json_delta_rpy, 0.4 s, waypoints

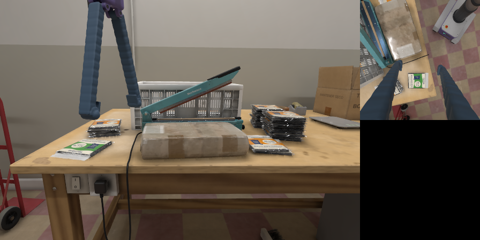R 837 -177 902, -2 -1 -100, -41 91 0, 172. Camera 323 93 997, 67 -71 -23, -72 -69 1

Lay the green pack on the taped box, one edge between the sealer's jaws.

{"arm": {"position": {"x": 97.5, "y": 84.3, "z": -54.0}, "rotation": {"roll": 0.3, "pitch": -0.9, "yaw": 6.8}}}
